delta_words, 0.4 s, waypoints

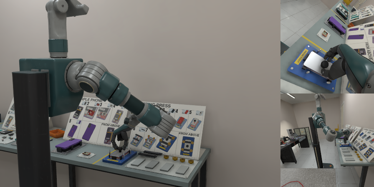R -110 507 1468, 0 100 -3, -91 1 42, 31, tips 15 24 125, 24 69 126, 6 69 125, -10 41 63, -22 40 57. Base. Camera 561, 0 14 99, 100 0 0

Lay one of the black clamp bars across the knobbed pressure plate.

R right 21 up 25 away 1 cw 12 tipright 1 close 1t500500500i500501499m500500500r500499502l501499503 B500500500
